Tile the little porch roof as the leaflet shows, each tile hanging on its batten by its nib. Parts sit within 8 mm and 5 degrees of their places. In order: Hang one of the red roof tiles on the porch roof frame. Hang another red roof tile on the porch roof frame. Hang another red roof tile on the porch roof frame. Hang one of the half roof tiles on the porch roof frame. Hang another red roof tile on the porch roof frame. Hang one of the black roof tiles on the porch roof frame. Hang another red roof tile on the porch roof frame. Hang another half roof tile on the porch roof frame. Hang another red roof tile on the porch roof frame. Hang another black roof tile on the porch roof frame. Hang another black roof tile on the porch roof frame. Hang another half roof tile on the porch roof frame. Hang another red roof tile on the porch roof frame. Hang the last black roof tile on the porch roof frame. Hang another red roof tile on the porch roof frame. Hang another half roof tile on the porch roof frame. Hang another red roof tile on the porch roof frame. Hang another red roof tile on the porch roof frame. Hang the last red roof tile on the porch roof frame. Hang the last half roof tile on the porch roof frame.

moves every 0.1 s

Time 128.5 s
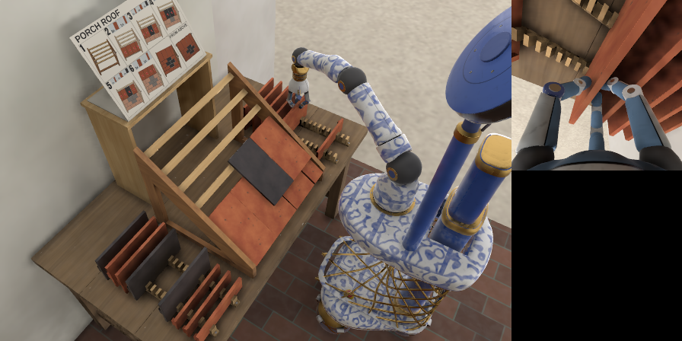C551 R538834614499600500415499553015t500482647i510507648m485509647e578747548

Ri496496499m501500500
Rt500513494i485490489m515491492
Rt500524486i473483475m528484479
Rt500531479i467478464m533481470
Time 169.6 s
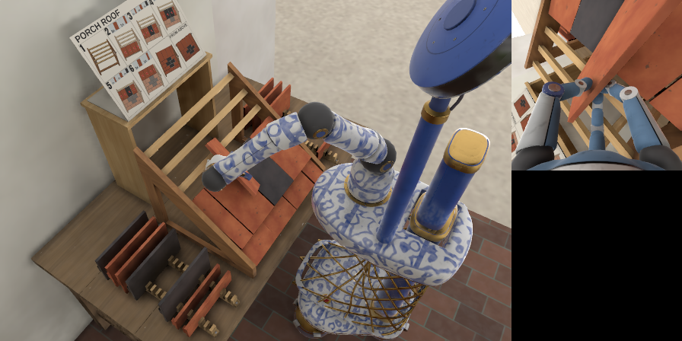C551 R467787488502563578431557455004t500485645i503505645m494505644e533705454

R478524495513509492500
R479525498514509492500
R481527501514509491500
R485528502512508492500
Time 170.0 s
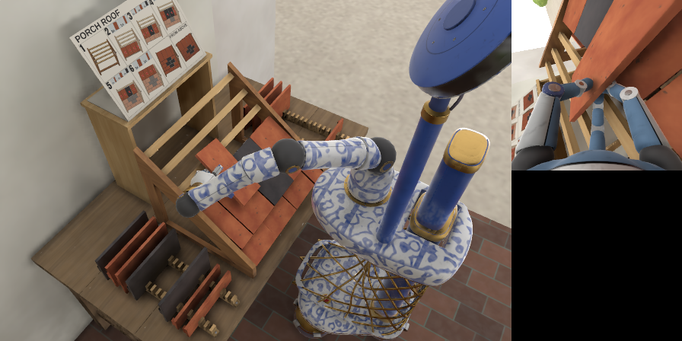C551 R459797486521545587434572479004t500486644i503507646m494507644e517734448

R495521501507505496500
R503511499503501499500t500526485i469477466m529479471
R506504498t500526484
R504503498
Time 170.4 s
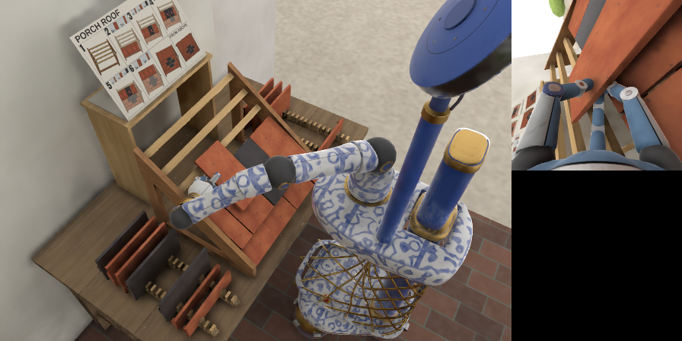C551 R459803485527537589437576487005t500487644i504507646m494507645e514747448

hold
hold
hold
R500500500499500501500t500523487i472480471m526481475
R500499500t500508495i490490488m510491490
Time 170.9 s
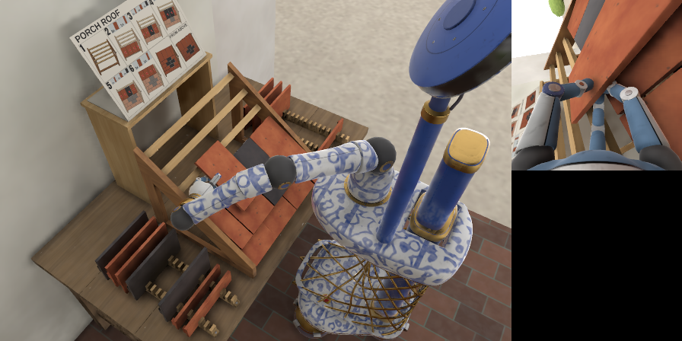C551 R459804485527537589437576487005t500486644i504507646m494507645e514746447

R500499500499500501500t500490501i513504498m488503500
Rt500483503i521509501m480508502
Rt500482504i524509502m478509503
R500499498t500490502i523509502m483507502
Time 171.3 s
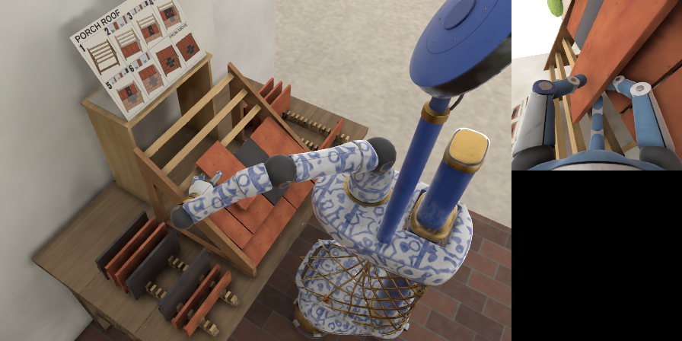C551 R459803485527538588436576487028t500474646i514510645m481512645e514745448

R500501494t500498500i518508501m494502501
R501502489i514508501
R503505483i511507501
R506508478m501499500
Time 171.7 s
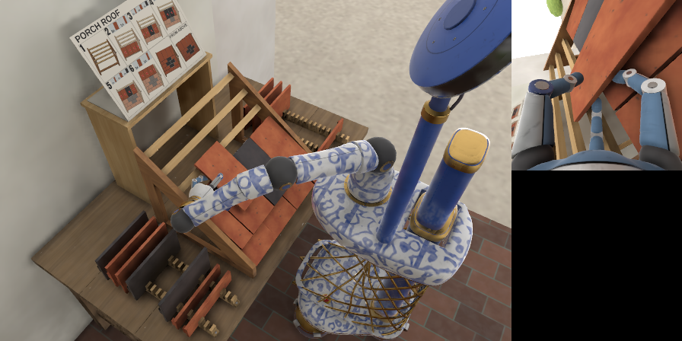C551 R460804481526539588436575486050t500469646i531516646m472516647e514746446

R507510476i505504501
R507508479i501503501m502499499
R504505488i498502501
Ri496501501m501500500
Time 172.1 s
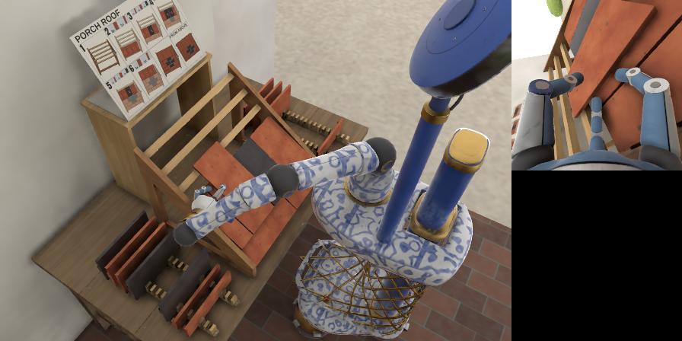C551 R462807473526539588436575486051t500469646i535519647m473515646e515750442

R500500500i495500501
Ri495499500
R500498499t500502500i498500500m502499500
R502490493t500503500i495497499
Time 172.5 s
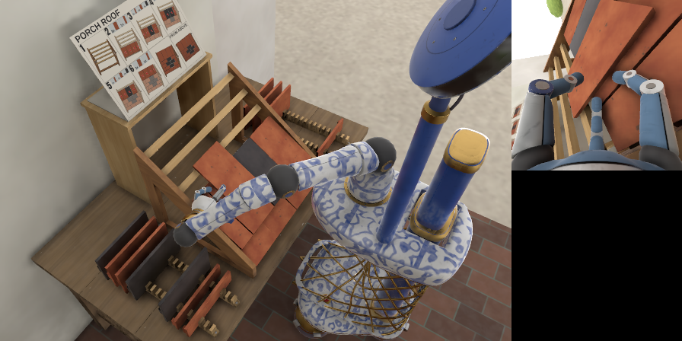C551 R462807472527539588436575486048t500470646i530518647m474515647e515750442

R506480487500501501500i495496499m502499500
R515471484498503503500
R522468485496506506500t500505499i494496498m507496498
R525479491493510509500t500500501i499499500m500499500
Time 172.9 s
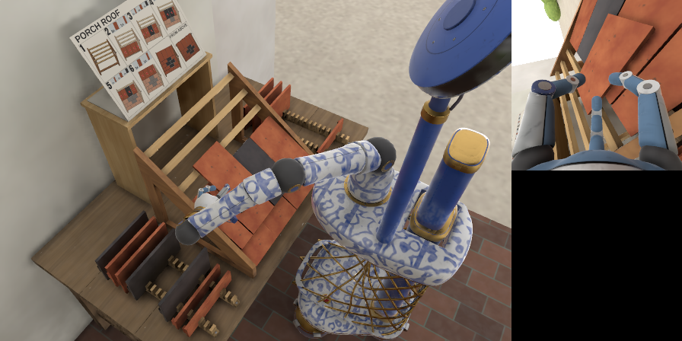C551 R468797466528542586432572487039t500473646i525514646m477513646e519738440

R525493498492512510500t500499500m499501500
R522501501491513511500i501501501m497502501
R520503500491513511500t500499500
R517504499491513511500
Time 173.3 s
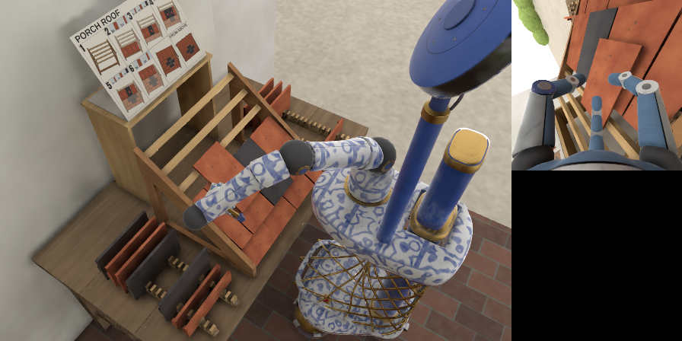C551 R478796466534557574420559492040t500472646i524514646m476514646e524724443

R514504498491513511500
R511504497491513511500
R508504496491512511500
R505505496491512511500
